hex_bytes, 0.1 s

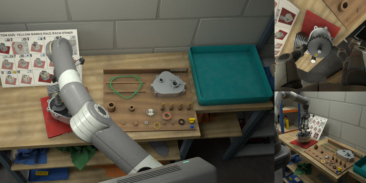R -259 1230 797, 0 100 0, 65 0 -76, 79, tips 0 -55 176, 30 94 177, 0 48 178, -30 95 176. Base. Camera 1441, 4 84 54, 100 -4 0

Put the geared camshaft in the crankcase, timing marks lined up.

7FB80988F80080080093F800800800800800800800800800800800800800800800
